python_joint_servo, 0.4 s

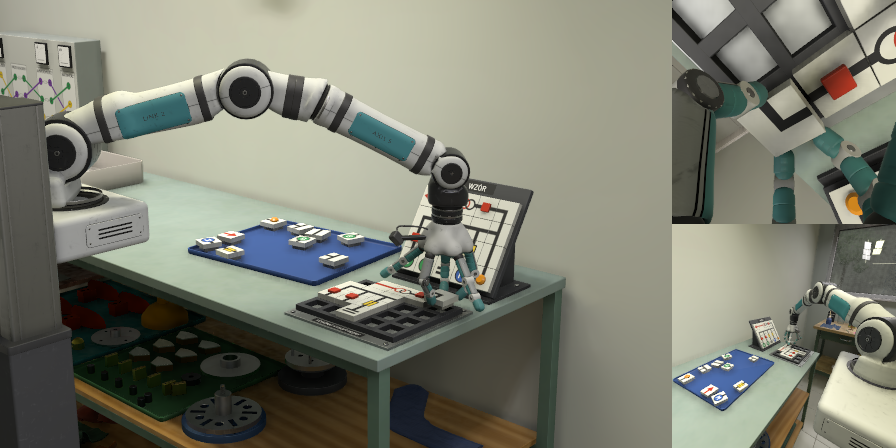R joints 44 67 51 2 63 -45, 576 -489 908, 0 4 -100, 100 1 0, 50, tips 0 -33 147, 119 -38 123, 19 27 147, -19 26 147, -115 -38 127. Torso joints 744. Base. Camera -882 -1652 1574, 68 68 -27, 70 -71 -1
arm.servo_j([0.768, 1.163, 0.894, 0.028, 1.108, -0.791])
arm.gripper.move(0.050)
arm.move_thumb(0.000, -0.033, 0.147)
arm.move_index(0.119, -0.038, 0.123)
arm.move_middle(0.019, 0.027, 0.147)
arm.move_ring(-0.019, 0.026, 0.147)
arm.move_little(-0.115, -0.038, 0.127)
torso.move(0.744)
base.move(0.000, 0.000, 0.000)

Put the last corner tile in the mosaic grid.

arm.servo_j([0.766, 1.169, 0.885, 0.027, 1.112, -0.798])
arm.gripper.move(0.035)
arm.move_thumb(0.000, -0.025, 0.144)
arm.move_middle(0.017, 0.021, 0.145)
arm.move_ring(-0.017, 0.021, 0.145)
arm.move_little(-0.119, -0.039, 0.122)
